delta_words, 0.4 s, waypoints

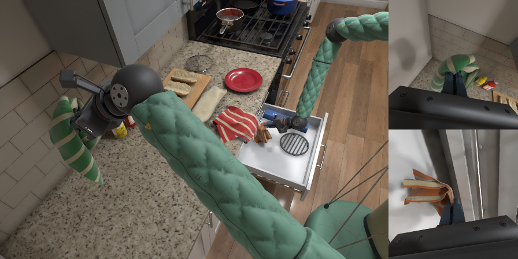R 352 1229 1034, -76 52 39, -46 -85 24, 4. L -290 384 363, -82 53 20, 23 0 97, 4. Base. Camera 1366, -6 76 64, 100 8 0

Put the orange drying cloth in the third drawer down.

R left 13 down 20 away 1 tipleft 1 close 3 L right 0 tipaway 0 close 3 B500500500
